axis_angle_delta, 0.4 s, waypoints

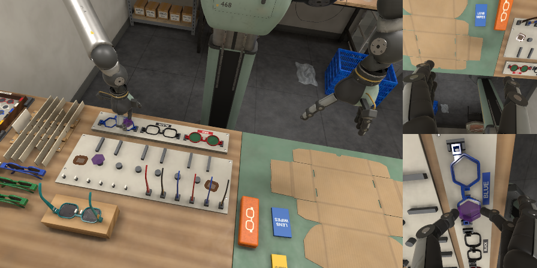R 386 -371 36, 0 0 -100, -100 1 0, 39, tips 0 -30 145, 23 91 138, 0 27 147, -23 91 138. L 486 290 327, 0 0 -100, 0 -100 0, 126, tips 0 76 145, 23 -74 147, 0 -74 147, -23 -74 147. Base. Camera 991 -34 815, -61 -4 -79, -16 98 8

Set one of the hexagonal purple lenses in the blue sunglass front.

right position: 0.1 0.1 -0.7; rotation: -0.20 -0.35 -0.92 0.1; gripper: 4.1; thumb: 0.0 -0.1 0.0; index: 0.0 0.0 0.0; middle: 0.0 0.1 0.0; ring: 0.0 0.0 0.0
left position: 0.0 0.0 0.0; rotation: -0.98 0.21 0.01 0.1
base: 0.0 0.0 0.0
